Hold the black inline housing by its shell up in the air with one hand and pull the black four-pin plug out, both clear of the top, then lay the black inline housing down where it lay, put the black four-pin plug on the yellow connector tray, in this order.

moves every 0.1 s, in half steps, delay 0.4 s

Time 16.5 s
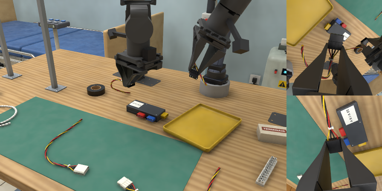C527 R493579408501600494572503569023 L532557394462592512408462503022

R508560446 L521498485457516468500
R508546452 L515496489465514474500
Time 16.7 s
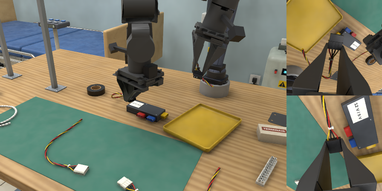C527 R494586403502600494572503569023 L534558393476597500404476510022

R506532464494502502500 L506496492
R503526478496502502500 L500494496482508489500
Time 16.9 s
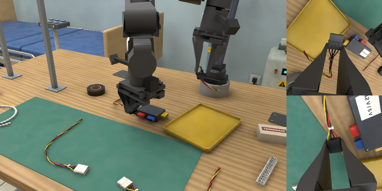C527 R495592400502600494572503570023 L536559393486598490402487515022

R503518486
L496494498
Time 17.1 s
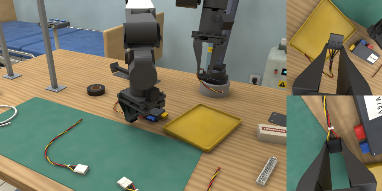C527 R495596398501600495572502570023 L538560392492598482402495519022

R502514494500500504500
hold
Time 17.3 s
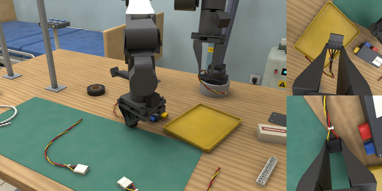C527 R495598397502600494572503569023 L538560392495598479402499521022

hold
hold
